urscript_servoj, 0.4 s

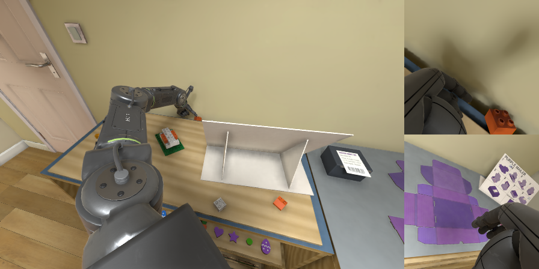R joints -11 123 19 108 103 -53 32, 504 -348 337, 0 0 -100, 100 0 0, 81, tips 13 -10 103, 18 89 104, 3 90 105, -11 90 102, -24 88 86. L joints 78 79 -104 53 94 -38 91, 478 709 56, 56 -27 -78, 11 -91 39, 42, tips 13 -2 104, 12 -76 105, 5 -36 62, -8 -34 55, -18 -32 50. Torso joints 674. Base. Head 55 42. Camera 101 70 571, 43 61 -67, 82 -58 0
servoj([-0.1837, 2.1418, 0.3284, 1.8836, 1.8054, -0.9197, 0.5633]) # right
rq_move(0) # right
set_thumb([0.013, -0.010, 0.103]) # right
set_index([0.018, 0.089, 0.104]) # right
set_middle([0.003, 0.090, 0.105]) # right
set_ring([-0.011, 0.090, 0.102]) # right
set_little([-0.024, 0.088, 0.086]) # right
servoj([1.3540, 1.3843, -1.8085, 0.9264, 1.6445, -0.6681, 1.5838]) # left
rq_move(122) # left
set_thumb([0.013, -0.002, 0.104]) # left
set_index([0.012, -0.076, 0.105]) # left
set_middle([0.005, -0.036, 0.062]) # left
set_ring([-0.008, -0.034, 0.055]) # left
set_little([-0.018, -0.032, 0.050]) # left
set_torso([0.674])
set_base([0.000, 0.000, 0.0000])
set_head([0.9574, 0.7333])

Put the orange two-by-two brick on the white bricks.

servoj([1.2984, 1.3289, -1.8022, 0.8288, 1.7340, -0.6102, 1.5369]) # left
rq_move(121) # left
set_thumb([0.013, -0.001, 0.104]) # left
set_index([0.012, -0.077, 0.105]) # left
set_little([-0.018, -0.032, 0.049]) # left
set_base([0.000, 0.000, 0.0002])
